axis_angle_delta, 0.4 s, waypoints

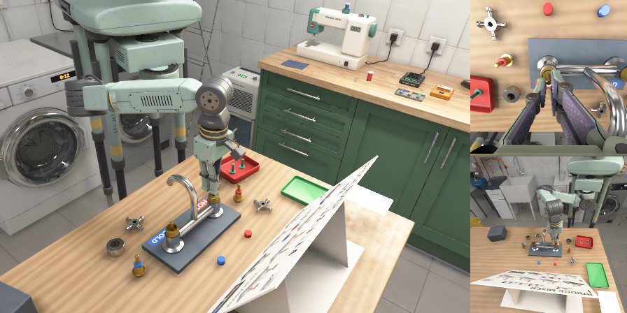R 703 -96 106, 1 -1 -100, 31 -95 1, 7. Base. Camera 1291 -498 681, -65 52 -56, 59 80 6

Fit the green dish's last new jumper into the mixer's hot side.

position: 0.1 -0.1 -0.8; rotation: 0.38 -0.85 -0.35 0.1; gripper: 0.0
base: 0.0 0.0 0.0
